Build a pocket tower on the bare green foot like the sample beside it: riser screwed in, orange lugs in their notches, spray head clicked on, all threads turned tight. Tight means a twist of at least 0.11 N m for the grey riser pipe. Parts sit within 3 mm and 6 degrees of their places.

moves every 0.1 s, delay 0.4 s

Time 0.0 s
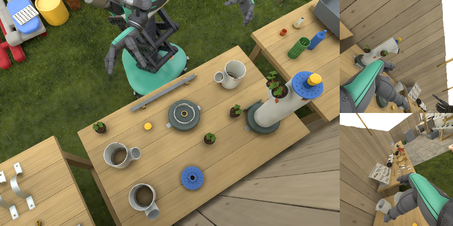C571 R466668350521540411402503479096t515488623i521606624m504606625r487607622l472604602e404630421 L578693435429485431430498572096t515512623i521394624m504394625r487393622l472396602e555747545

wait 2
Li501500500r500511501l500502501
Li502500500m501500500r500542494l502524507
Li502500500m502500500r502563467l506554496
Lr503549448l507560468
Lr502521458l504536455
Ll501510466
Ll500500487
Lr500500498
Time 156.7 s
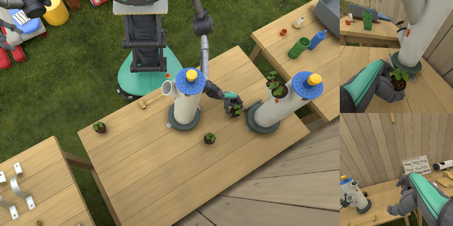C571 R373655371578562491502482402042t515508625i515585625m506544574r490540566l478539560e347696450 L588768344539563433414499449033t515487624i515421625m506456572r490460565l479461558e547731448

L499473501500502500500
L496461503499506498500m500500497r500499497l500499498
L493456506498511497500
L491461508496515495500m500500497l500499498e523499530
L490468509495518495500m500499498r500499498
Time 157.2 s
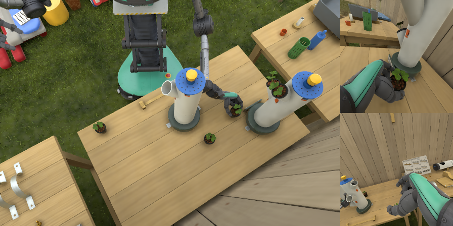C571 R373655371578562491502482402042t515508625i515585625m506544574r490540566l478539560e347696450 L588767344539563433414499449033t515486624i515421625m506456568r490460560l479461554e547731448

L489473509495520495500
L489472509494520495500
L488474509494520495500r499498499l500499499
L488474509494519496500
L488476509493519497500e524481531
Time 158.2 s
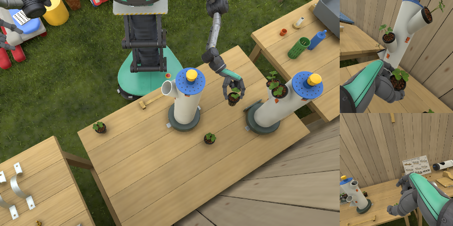C571 R373655371578562491502482402042t515508625i515585625m506544574r490540566l478539560e346696450 L577734352503548412400509501033t515486624i515421625m506455563r490457556l478458551e568725477

L485489512491519499500e501489525
L484491512490519499500e495496523
L484495512490518500500e488504520
L483497512490518500500e484508517
L483499512490518501500
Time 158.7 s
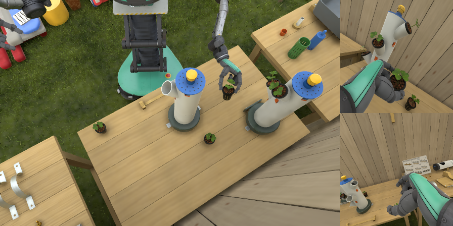C571 R373655371578562491502482402042t515508625i515585625m506544574r490540566l478539560e347696450 L568724358472535410408517535033t515486624i515421625m506455563r490457556l478458551e575714494

L483502512490518502500
L484504512489518502500
L483506512489519503500
L483508512490519503500
L483510511491518504500
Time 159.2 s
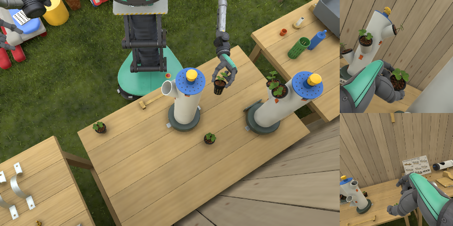C571 R373655371578562491502482402042t515508625i515585625m506544574r490540566l478539560e347696450 L559722364447522418421524557033t515486624i515421625m506455563r490457556l478458551e569717501

L482514508491517504500
L481517504492516504500
L484517497495511503500e492512481
L488515492
L493509493
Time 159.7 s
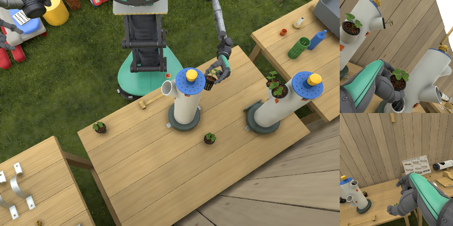C571 R373655371578562491502482402042t515508625i515585625m506544574r490540566l478539560e347696450 L549726371421504439443532576033t515486624i515421625m506455563r490457556l478458551e558726499

L497504497500501500500
hold
L500500500
hold
hold
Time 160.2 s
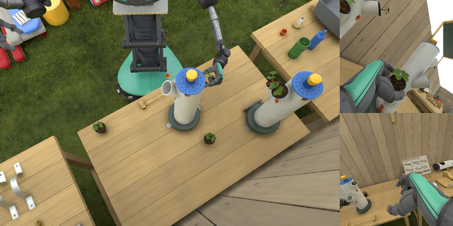C571 R373655371578562491502482402042t515508625i515585625m506544574r490540566l478539560e347696450 L542733370414498449452535580033t515486624i515421625m506455563r490457556l478458551e555730493

L498504497499500501500
L495509494499501502500
L493512491
L493512490
L492513490
L492513490
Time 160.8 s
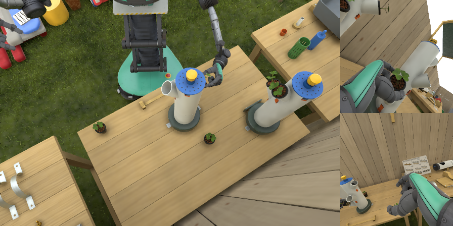C571 R373655371578562491502482402042t515508625i515585625m506544574r490540566l478539560e347696450 L542734369413497450453535581033t515486624i515421625m506455563r490457556l478458551e555731491

L493511491
L495509492
L497506495
L498503498
hold
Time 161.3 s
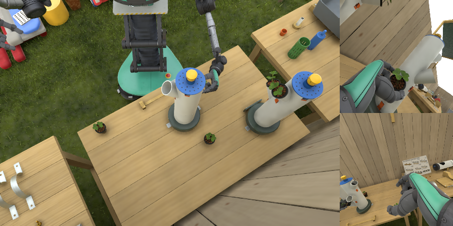C571 R373655371578562491502482402042t515508625i515585625m506544574r490540566l478539560e347696450 L538740364413496451453535581033t515486624i515421625m506455563r490457556l478458551e552733486

hold
hold
L500500500t501492499i501508499
L500501500t501500500i500501500
Lt500501500i500499500
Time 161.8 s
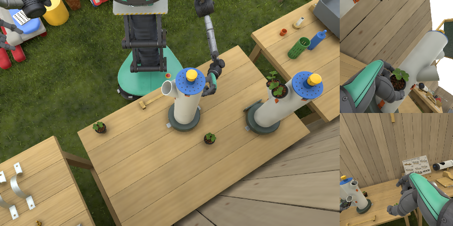C571 R373655371578562491502482402042t515508625i515585625m506544574r490540566l478539560e347696450 L536743362413496451453535581033t515486624i515421625m506455563r490457556l478458551e551734483

L502500501t500501500i500499500
L511500506t499502500i500498500
L522500512t500503500i500498500
L531500517501497499500t500508500i500492500m500501504r500502504l500501503
L535501517503494498500t500512500i500487500m500501507r500501504e507494517
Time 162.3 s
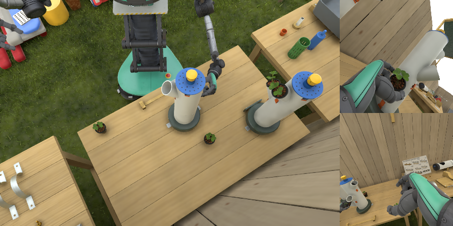C571 R373655371578562491502482402042t515508625i515585625m506544574r490540566l478539560e347696450 L536743362413496451453535581035t515487624i515419625m506455563r490457556l478458551e551734483

L530502512506490496500t500513500i500486500m500501507r500502507l501502506e503494521
L524502506509487494500m500500506r500500504l501501503e501494522
L519502501511485494500m500500504r500500503e502492520
L517503497512485494500r500500502l500500502
L514504490514486494500r500500502
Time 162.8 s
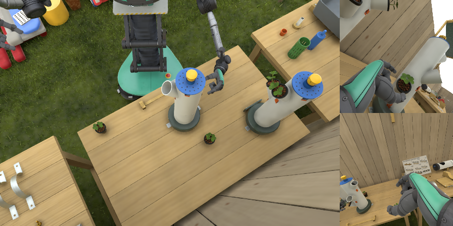C571 R373655371578562491502482402042t515508625i515585625m506544574r490540566l478539560e347696450 L548743368415498447450534580048t515496624i515410625m506456567r490458559l478459553e554732488

L512507483515488495500m500500501r500500502
L508508475517490495500l501500502
L505509468518492495500r500501501
L502510460518495495500r500501501
L503511454517497495500
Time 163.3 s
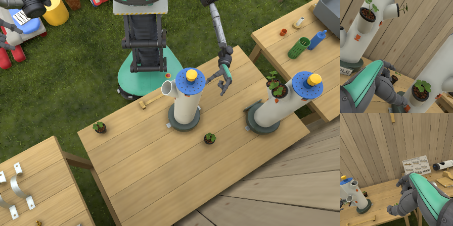C571 R373655371578562491502482402042t515508625i515585625m506544574r490540566l478539560e347696450 L559746367431519430435526571060t515504624i515401625m506457573r490459564l478461558e558727497

L505510453515498495500
L506509454513498495500e516472440
L504509454512499496500e503483444
L500509452511501497500e494489443
L500507453509502497500e488491447
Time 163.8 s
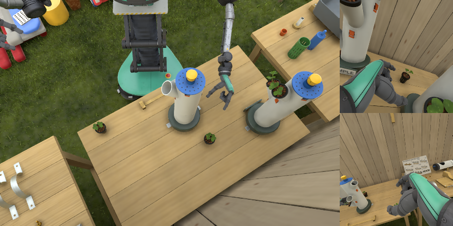C571 R373655371578562490502482402042t515508625i515585625m506544574r490540566l478539560e347696450 L561752346442546433428510569061t515505624i515401625m506457574r490460566l479461560e583707472

L498505463507502497500e487493458
L498502476e490494472
L498501489502500499500e495496486
L499499496501500499500e498499494
L499500499
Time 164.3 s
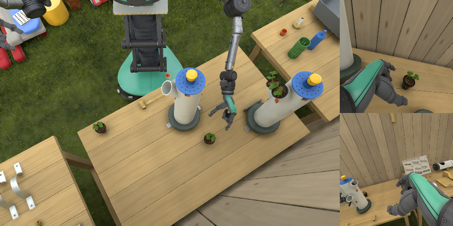C571 R373655371578562491502482402042t515508625i515585625m506544574r490540566l478539560e346696450 L562757323445561443429501570061t515505624i515401625m506457574r490460566l479461560e580701446

hold
hold
hold
hold
hold
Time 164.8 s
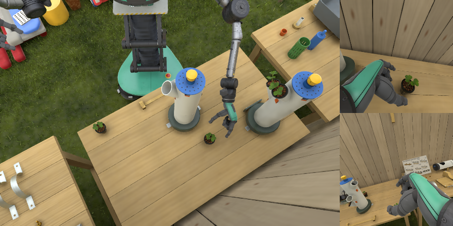C571 R373655371578562491502482402042t515508625i515585625m506544574r490540566l478539560e347696450 L562758318446563445429501571061t515505624i515401625m506457574r490460566l479461560e579700442

L499499500
hold
L499499500
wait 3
L493509493t500495500i500505500
L485517486499500500500t500494500
L481521482t500494500i500505500
L484520483t500494500i500505500
L486516485t500494500i500505500
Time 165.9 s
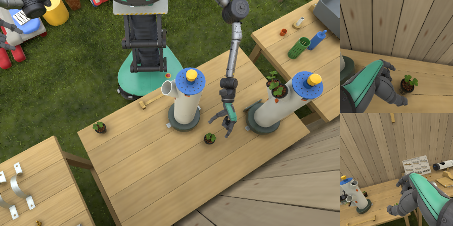C571 R373655371578562491502482402042t515508625i515585625m506544574r490540566l478539560e346696450 L561758318446563445429501571061t515505624i515401625m506457574r490460566l479461560e579700442

L489513488t500495500i500505500
L494507493t500495500i500505500
Lt500495500i500505500
Lt500496500i500505500
Lt500496500i500505500
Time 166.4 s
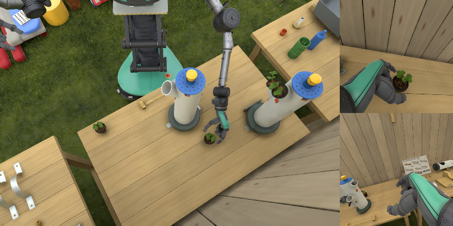C571 R373655371578562491502482402042t515508625i515585625m506544574r490540566l478539560e347696450 L553767311445563445429501571046t515495624i515410625m506457574r490460566l479461560e568707434

Lt500496500i500505500
Li500505500
Lt500499500i500502500
Lt500494500i501507500m500500498r500500499l500500499
Lt501488499i502512499m500500497r500500497l500500497
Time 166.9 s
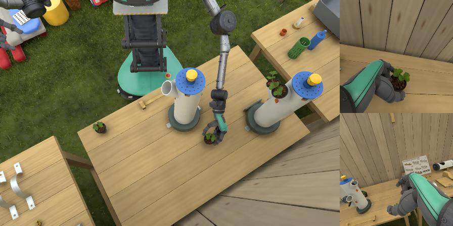C571 R373655371578562491502482402042t515508625i515585625m506544574r490540566l478539560e346696450 L552769309446563444429501571036t515488624i515418625m506457574r490460566l479461560e565708432

Lt501485498i502514498m500500497
Lt501484498i501515498m500500497r500500497l501500497
Lm500500497r500500497
L500497500m500500497l501499498
L500487501m500500497r500500497l500500498
L502474502499499501500
L507466509498494501500m500500497r500499497l500500498
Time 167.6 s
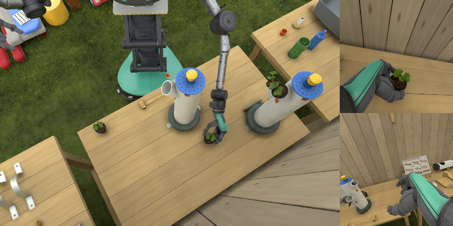C571 R373655371578562491502482402042t515508625i515585625m506544574r490540566l478539560e346696450 L552769309446563445429501571032t515486624i515421625m506456570r490460562l479461556e565708432

L513464517497490501500e519503530
L520470523495485500500m500500497r500499498l500499498e515509535
L524477526493483499500
L524483528493481499500
L523482528493481499500m500498499r500499499l500499499
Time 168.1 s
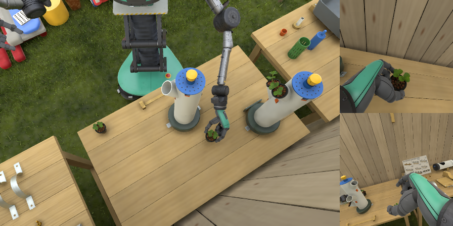C571 R373655371578562491502482402042t515508625i515585625m506544574r490540566l478539560e347696450 L554758311448562441425502567032t515486624i515421625m506456566r490459558l479460553e570707436

L518479531492481498500
L513476535492481497500e504505528
L506471539492481497500r499499499e505502526
L500466541493482497500
L493464542493483496500
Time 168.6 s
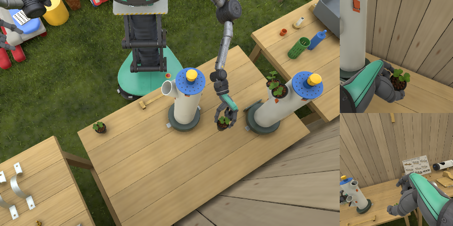C571 R373655371578562491502482402042t515508625i515585625m506544574r490540566l478539560e347696450 L567746324471554421409509540033t515486624i515421625m506455563r490458556l478459551e575713453

L488463541494485495500
L483464540494487495500e500502512
L479464539494489495500e498503508
L473466537494491494500e495507504
L466468534494493494500e490511500
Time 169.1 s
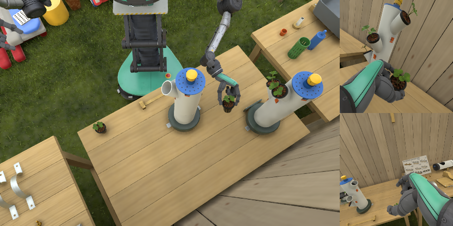C571 R373655371578562491502482402042t515508625i515585625m506544574r490540566l478539560e347696450 L569729344501543410402518508033t515486624i515421625m506454563r490457556l478458551e578714466

L459473529493496494500e487514495
L454476525492499493500e484516491
L449481520493502492500e481518489
L445485515493505493500e473523492
L443488511492507493500e468525495
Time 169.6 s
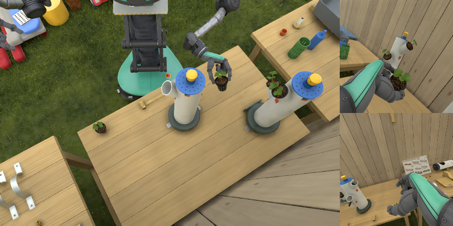C571 R373655371578562491502482402042t515508625i515585625m506544574r490540566l478539560e347696450 L557710364519532407404527489033t515486624i515421625m506454563r490457556l478458551e576716470

L442491509492508494500e469522493
L441493507492509494500e473517489
L441494506492510494500e474514487
L443498503492510493500e475512487
L449501500493509494500e478509487
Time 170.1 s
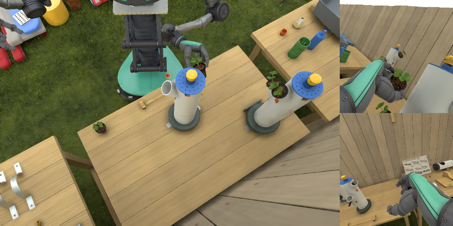C571 R373655371578562491502482402042t515508625i515585625m506544574r490540566l478539560e347696450 L528701373517515403408537490033t515486624i515421625m506454563r490457556l478458551e562728466

L469507494495506496500
L489512490
L499510491
L501505496
L500501499
